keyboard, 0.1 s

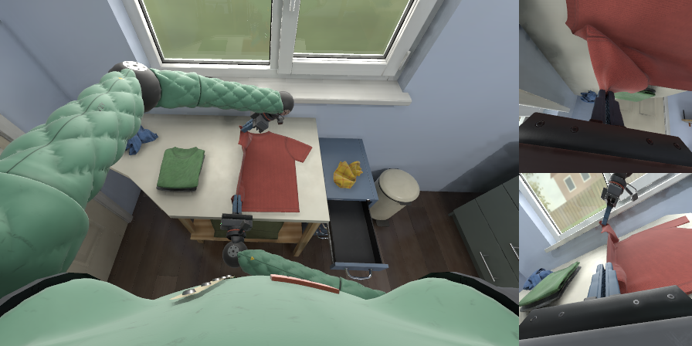R -87 792 381, -2 -1 100, 97 23 2, 3. L -65 721 683, -73 68 3, -3 0 -100, 4. Base. Head 0 57. Camera 1637, 0 85 53, 100 0 0

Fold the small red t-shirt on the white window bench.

R> d4 f1 j4 x2 L> d6 f3 j1 x3
